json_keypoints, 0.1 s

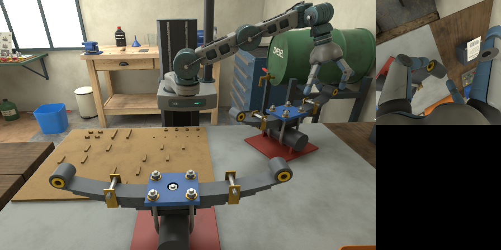R 383 586 201, 26 27 -93, 86 37 35, 64, tips 0 -42 158, 124 0 139, 0 41 157, -123 0 139. Base. Camera 1216 36 487, -89 1 -46, 2 100 -2
{"arm": {"points": [352.8, 553.7, 312.7, 347.0, 570.4, 186.8, 419.8, 601.8, 215.9], "thumb": [0.0, -42.0, 157.7], "index": [123.6, 0.0, 138.6], "middle": [0.0, 41.4, 157.0], "ring": [-123.0, 0.0, 139.0]}, "base": [0.0, 0.0, 0.000]}

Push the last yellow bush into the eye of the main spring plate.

{"arm": {"points": [351.5, 553.6, 332.5, 345.6, 570.3, 206.5, 418.5, 601.8, 235.7], "thumb": [0.0, -41.9, 157.8], "index": [124.1, 0.0, 138.2], "middle": [0.0, 41.7, 156.8], "ring": [-124.0, 0.0, 138.0]}}
